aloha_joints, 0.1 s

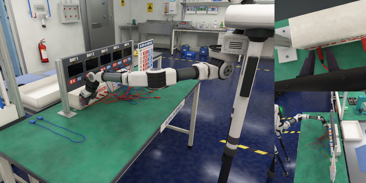R joints -52 88 97 59 -90 -54 -4, 956 251 43, 49 -3 -87, -6 -100 1, 26. Torso joints 612. Base. Camera 165 1074 587, 42 -82 -39, -89 -46 -1
[-0.911, 1.543, 1.687, 1.023, -1.579, -0.948, -0.068, 0.24, 0.612, 0.000, 0.000, 0.000]

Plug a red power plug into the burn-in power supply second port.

[-0.934, 1.563, 1.698, 1.061, -1.591, -0.947, -0.084, 0.24, 0.612, 0.000, 0.000, 0.000]
